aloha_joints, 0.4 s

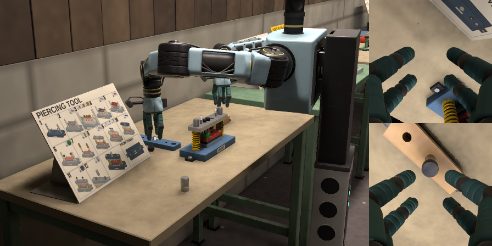R joints 72 80 -82 114 -97 83 -91, 409 -358 105, -1 0 -100, 57 -82 0, 31, tips 19 -24 131, 19 23 131, -19 23 131, -19 -24 131. L joints 102 39 -113 99 -83 74 2, 483 160 120, 0 0 -100, 58 -82 -1, 34, tips 18 25 131, 19 -25 131, -19 -25 131, -19 25 131. Torso joints 740. Base. Camera -237 1608 665, 37 -88 -30, -92 -38 -1
[1.774, 0.685, -1.966, 1.722, -1.451, 1.291, 0.035, 0.31, 0.018, 0.025, 0.131, 0.019, -0.025, 0.131, -0.019, -0.025, 0.131, -0.019, 0.025, 0.131, 1.259, 1.403, -1.428, 1.991, -1.685, 1.445, -1.591, 0.28, 0.019, -0.024, 0.131, 0.019, 0.023, 0.131, -0.019, 0.023, 0.131, -0.019, -0.024, 0.131, 0.740, 0.000, 0.000, 0.000]

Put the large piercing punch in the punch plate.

[1.775, 0.685, -1.966, 1.723, -1.451, 1.291, 0.035, 0.31, 0.018, 0.025, 0.131, 0.019, -0.025, 0.131, -0.019, -0.026, 0.131, -0.019, 0.025, 0.131, 1.211, 1.387, -1.455, 1.970, -1.726, 1.379, -1.589, 0.19, 0.019, -0.019, 0.131, 0.019, 0.018, 0.131, -0.019, 0.018, 0.131, -0.019, -0.018, 0.131, 0.740, 0.000, 0.000, 0.000]
